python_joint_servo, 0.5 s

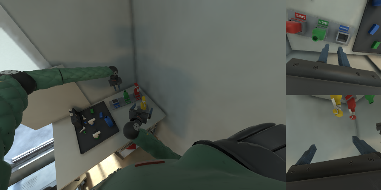R joints -7 13 -44 140 -63 -96 54, 491 -132 348, 78 -52 -36, 56 83 0, 110. L joints 84 22 -108 82 86 -69 71, 849 26 231, 1 0 -100, -17 98 0, 27. Torso joints 945. Base. Camera 138 -23 901, 63 -19 -75, -29 -96 0
right.servo_j([-0.117, 0.226, -0.762, 2.441, -1.104, -1.673, 0.947])
right.gripper.move(0.110)
left.servo_j([1.460, 0.389, -1.884, 1.426, 1.501, -1.199, 1.244])
left.gripper.move(0.027)
torso.move(0.945)
base.move(0.000, 0.000, 0.000)

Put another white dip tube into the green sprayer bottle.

right.servo_j([-0.117, 0.226, -0.762, 2.439, -1.103, -1.673, 0.947])
left.servo_j([1.499, 0.610, -1.899, 1.600, 1.487, -1.201, 1.216])
